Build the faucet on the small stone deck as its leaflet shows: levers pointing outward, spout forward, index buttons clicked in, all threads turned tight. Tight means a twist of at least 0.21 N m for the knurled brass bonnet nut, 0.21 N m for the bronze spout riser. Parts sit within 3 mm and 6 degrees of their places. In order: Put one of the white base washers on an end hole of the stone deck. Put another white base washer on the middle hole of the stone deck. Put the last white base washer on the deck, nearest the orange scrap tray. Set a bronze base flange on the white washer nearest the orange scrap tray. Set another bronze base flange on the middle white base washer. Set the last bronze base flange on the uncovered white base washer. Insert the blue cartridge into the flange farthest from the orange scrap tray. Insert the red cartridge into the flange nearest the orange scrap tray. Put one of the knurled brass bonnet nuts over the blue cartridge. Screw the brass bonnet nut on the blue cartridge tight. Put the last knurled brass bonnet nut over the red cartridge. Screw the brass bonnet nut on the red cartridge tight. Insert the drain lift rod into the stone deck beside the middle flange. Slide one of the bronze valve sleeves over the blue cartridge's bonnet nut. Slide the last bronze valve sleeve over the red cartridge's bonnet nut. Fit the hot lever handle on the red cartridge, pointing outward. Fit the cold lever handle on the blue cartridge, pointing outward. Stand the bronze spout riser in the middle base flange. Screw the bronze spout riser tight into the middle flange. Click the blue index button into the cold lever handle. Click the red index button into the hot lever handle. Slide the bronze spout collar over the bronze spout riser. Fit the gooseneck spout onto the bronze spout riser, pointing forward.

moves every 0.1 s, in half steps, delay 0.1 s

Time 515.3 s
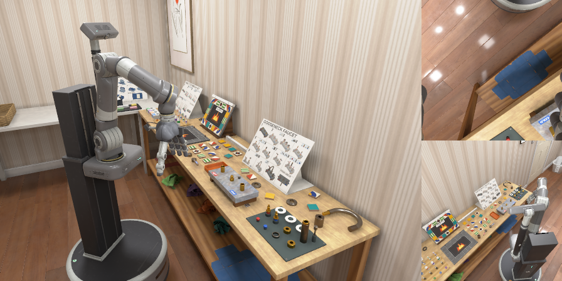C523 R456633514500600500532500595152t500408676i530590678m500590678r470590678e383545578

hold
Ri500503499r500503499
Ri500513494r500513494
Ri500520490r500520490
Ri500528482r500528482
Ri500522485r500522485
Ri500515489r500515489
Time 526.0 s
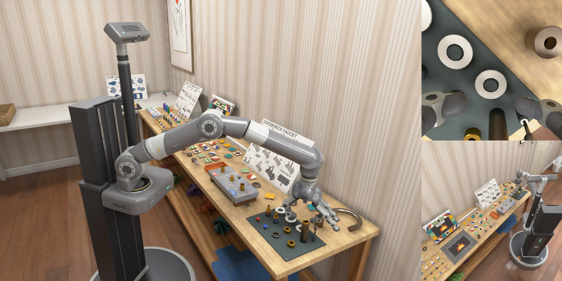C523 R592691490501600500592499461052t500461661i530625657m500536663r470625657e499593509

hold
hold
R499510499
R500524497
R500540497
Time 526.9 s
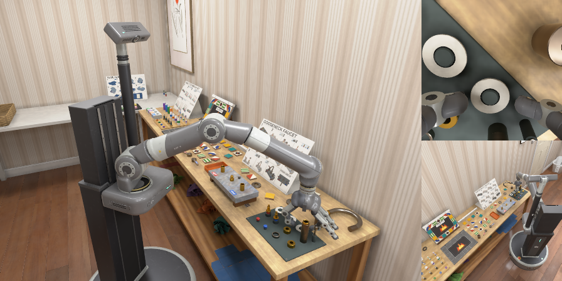C523 R592701490501600500592499461052t500461661i530625657m500536663r470625657e501597508

hold
hold
hold
Rt500504497m500496497
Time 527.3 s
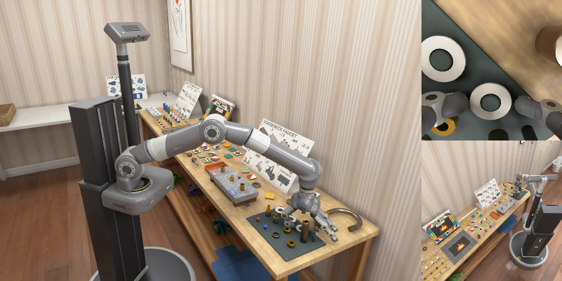C523 R592703490501600500592499461052t500461661i530625657m500536663r470625657e501598508

Rt500505497m500495497
hold
Rm500497499
Rm500495500
Rt500501500m500495500
Rt500505500m500495500
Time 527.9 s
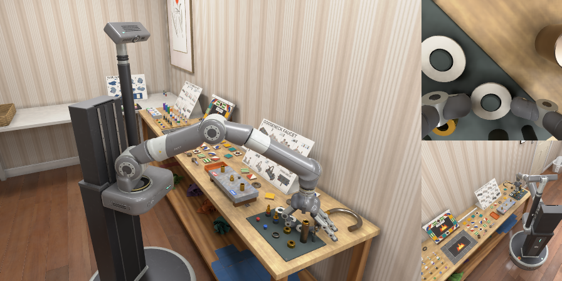C523 R592703490501600500592499461041t500466658i530625657m500530660r470625657e501598508

Rt500504500i500499501m500498499r500499501
R500500500t500505499i500495504m500496498r500495505
R500494500i500493506r500493506
R500484500t500504499i500493506m500496499r500493506
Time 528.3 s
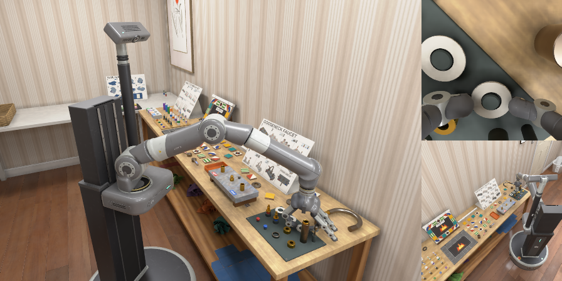C523 R592703490501600500592499461037t500468658i530622659m500529660r470623659e501598508

R494466503i500492506
R488452510r500495504
R471436525m500495498
R455428540i500497502
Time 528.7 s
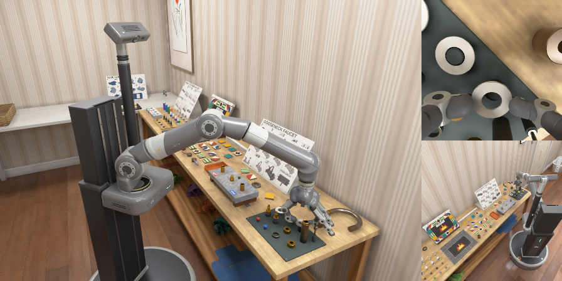C523 R590695492501600500592499461037t500469658i530613666m500529660r470616664e499593509

R448424548
R446428551
R440436554
R433446558
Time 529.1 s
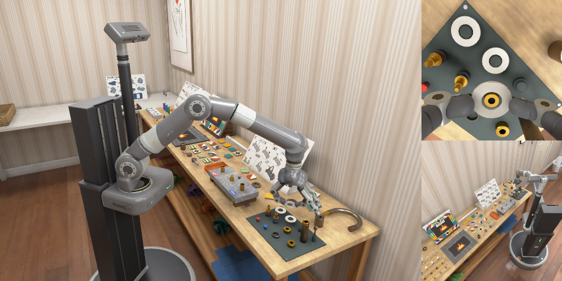C523 R578678502502600499592498461037t500469658i530611667m500529660r470614666e487576515

R429462563
R428476567
R425490570
R423498570
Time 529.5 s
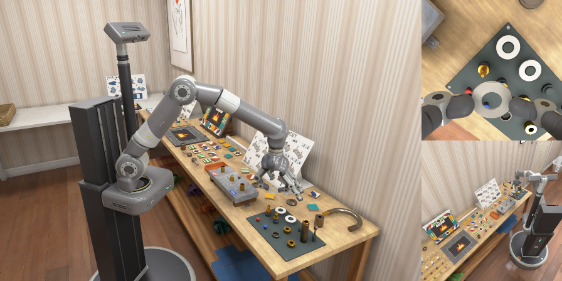C523 R563671516502600499592498461037t500469658i530611667m500529660r470614666e473562521

R423504570
R424506569
R424508569
R427510566
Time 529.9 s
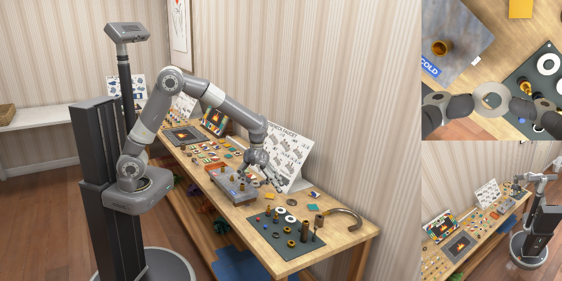C523 R545672532502600499592498461037t500469658i530611667m500529660r470614666e460554526

R439508555
R454506542
R476504524
hold
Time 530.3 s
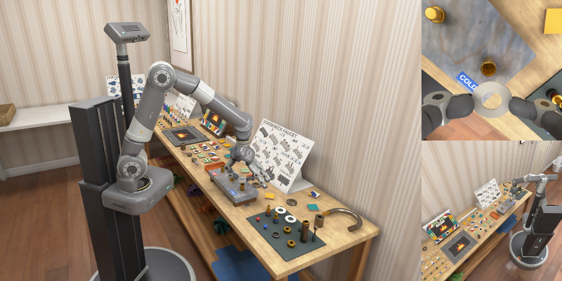C523 R533674543501600499592498461037t500469658i530611667m500529660r470614666e451550529

hold
hold
R505506510
R508514521
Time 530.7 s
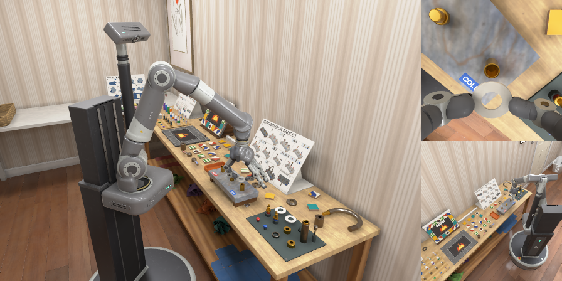C523 R533674543501600500592499461037t500469658i530611667m500529660r470614666e451550529

R510518525500498500500
R508514521
R505508510
hold
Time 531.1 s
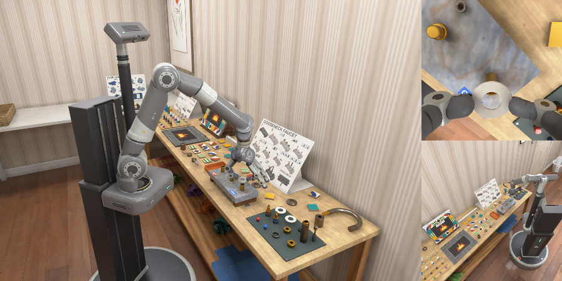C523 R535677548501600500592499462037t500469658i530611667m500529660r470614666e455552531

hold
hold
hold
R500512500
R500524500501500501500
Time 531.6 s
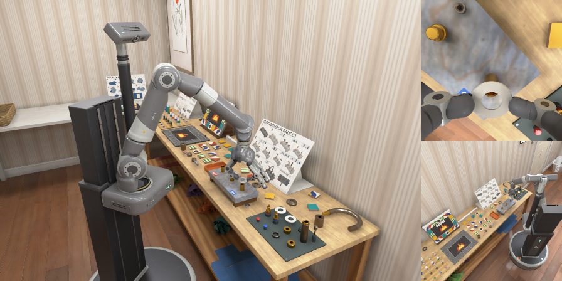C523 R535677548501600500592499462037t500469658i530611667m500529660r470614666e455552531

R500526500
R500522500
R499524501
R500530500
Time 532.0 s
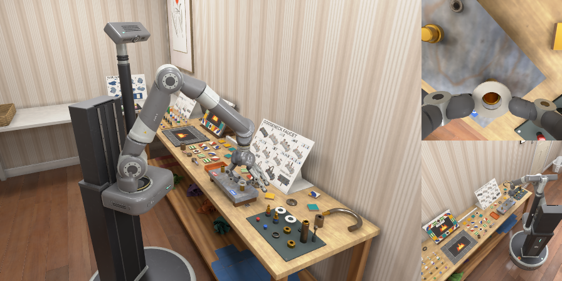C523 R535683548500600500592500462037t500469658i530611667m500529660r470614666e458553531

R500536500
R499536499
R500522500
R500506500
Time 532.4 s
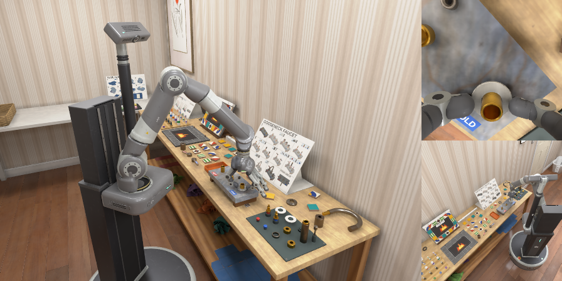C523 R535690548500600500592500462037t500469658i530611667m500529660r470614666e462556532

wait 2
Rt500503499m500497499
Rt500501500m500499500
Rt500499500m500501500
Rt500497500m500502500
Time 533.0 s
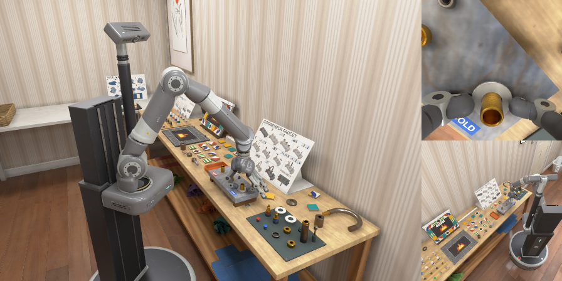C523 R535691548500600500592500462037t500469658i530611667m500529660r470614666e463556532

Rt500496500m500504500
Rt500495500i500501499m500505500r500501499
Rt500494503i500507495m500506503r500506496
Ri500510493r500508494
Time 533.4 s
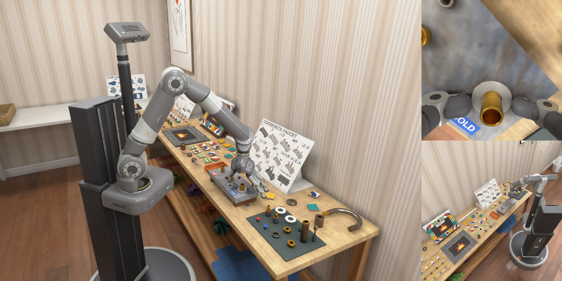C523 R535691548500600500592500462043t500466658i530611667m500532660r470614666e463556532

Rt500497502i500510492r500508493
Ri500507495r500506495
Ri500503497
Rt500500499i500504496r500502498
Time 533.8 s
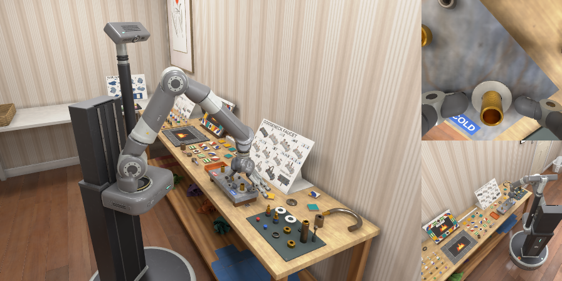C523 R535691548501600500592500462051t500462660i530621661m500536663r470622659e462556532

R500496500t500499500
R500474500m500502501
R503448497m500501501r500501499
R516438488m500501500
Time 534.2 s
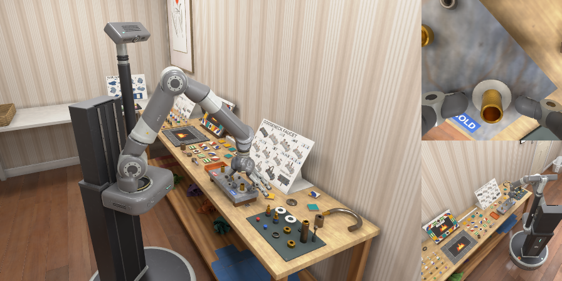C523 R535688549500600500593500462052t500461660i530624657m500536663r470624658e461555532

R536444476m500500499
R561466463
R576488453499498501500
R581500447
